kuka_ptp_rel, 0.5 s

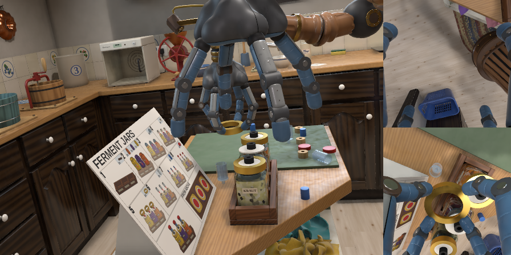R joints 11 7 -8 95 -2 -103 -136, 593 -287 195, 0 -5 -100, -68 73 -3, 71, tips 0 -46 178, 46 0 178, 0 45 178, -45 0 178. L joints -12 27 10 89 -5 -116 90, 711 192 345, 0 0 -100, 0 -100 0, 195, tips 0 110 179, 110 0 179, 0 -110 179, -110 0 179. Torso joints 689. Base. Camera 912 736 491, -19 -94 -26, -96 24 -14

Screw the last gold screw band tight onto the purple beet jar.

R: PTP_REL {A1 -3.54, A2 -3.52, A3 -4.43, A4 2.62, A5 1.81, A6 1.60, A7 -12.29}
R: GRIP(56.7)
L: PTP_REL {A1 0.00, A2 0.04, A3 0.00, A4 -0.09, A5 -0.01, A6 0.04, A7 0.01}
